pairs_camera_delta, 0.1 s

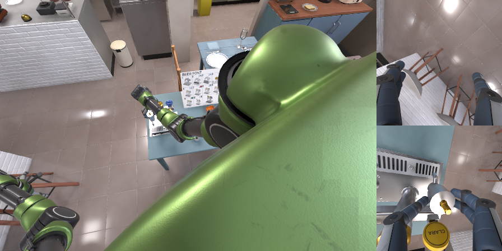R -266 -78 991, -25 54 80, -86 26 -44, 41, tips 0 -28 145, 12 30 147, -12 30 147. L -782 305 708, -44 24 86, 63 76 12, 126, tips 0 75 145, 12 -74 147, -12 -74 147. Base. Head -48 63. Camera 1816, 0 -45 -89

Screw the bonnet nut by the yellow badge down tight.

R: position x=+0 y=+0 z=+0 rotation rx=-0.1 ry=+9.6 rz=+19.8 grip=-16 thumb thumb_x=+0 thumb_y=+14 thumb_z=-5 index index_x=+0 index_y=-14 index_z=-4 middle middle_x=+0 middle_y=-13 middle_z=-3 | L: position x=+0 y=+0 z=+0 | base forward=+0 left=+0 turn_left=+0.0
